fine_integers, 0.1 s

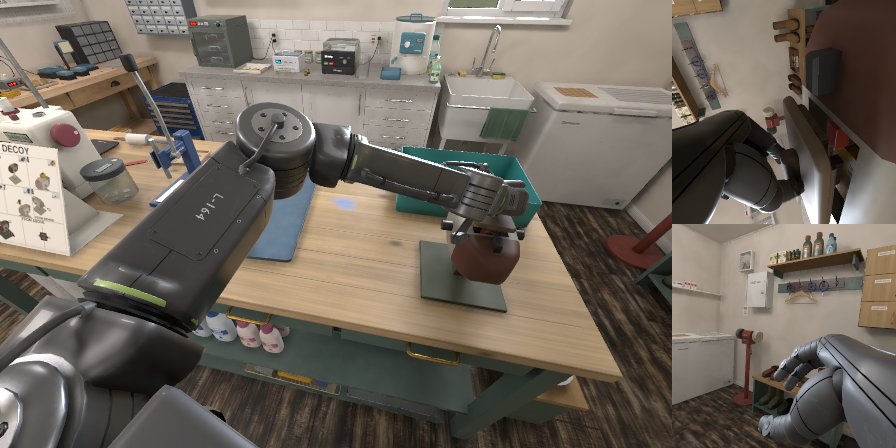R 487 -414 1078, 79 8 -61, 45 -76 48, 34, tips 12 16 104, 20 62 105, 5 62 105, -8 33 55, -18 32 50. L 672 -58 1125, 80 20 -56, -24 97 -1, 3, tips 14 -28 104, 15 -48 105, 6 -38 53, -9 -36 47, -18 -35 43. Base. Head 27 42. Camera 128 36 1473, 66 34 -68, 45 -89 0
48685,-41409,107847,24429,9585,12348,3361,1222,1599,10437,2027,6226,10480,530,6214,10503,-833,3336,5498,-1801,3225,4968,67150,-5767,112464,-2663,21569,1326,291,1390,-2771,10380,1523,-4842,10537,553,-3801,5278,-875,-3608,4710,-1830,-3488,4279,0,0,0,4694,7393

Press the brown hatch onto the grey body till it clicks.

48683,-41400,107851,24423,9586,12349,3354,1203,1536,10436,2024,6232,10477,607,6236,10497,-837,3340,5514,-1743,3218,4883,67254,-5586,111912,-2933,21253,1000,56,1890,-4771,9580,1656,-2944,9682,551,-3803,5270,-905,-3550,4682,-1794,-3488,4270,3,0,0,4688,7393
